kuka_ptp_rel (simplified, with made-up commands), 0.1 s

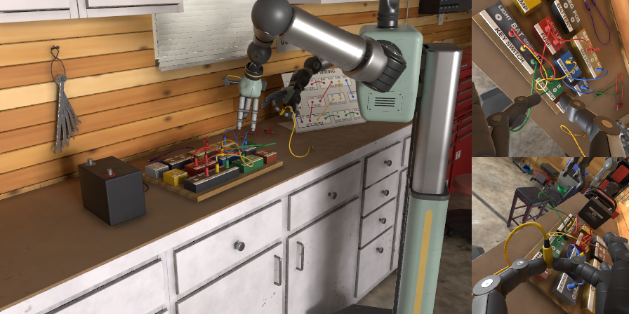R joints 66 91 -88 127 -22 31 111, 416 -198 201, 20 88 -43, 85 6 52, 6, tips 0 -14 129, 23 77 145, 0 10 129, -23 78 145. L joints 121 34 -108 123 -59 2 -67, 508 51 261, 32 -26 -91, 31 -88 36, 25, tips 0 22 145, 23 -100 131, 0 -20 146, -23 -102 129. Torso joints 834. Base. Camera 120 1580 658, 25 -91 -33, -97 -25 -2

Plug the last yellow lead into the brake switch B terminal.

R: PTP_REL {A1 0.04, A2 -1.55, A3 0.01, A4 0.29, A5 -0.34, A6 -1.55, A7 0.13}
R: GRIP(0.0)
L: PTP_REL {A1 0.20, A2 -3.51, A3 1.25, A4 1.38, A5 0.22, A6 -3.12, A7 1.45}
L: GRIP(24.5)
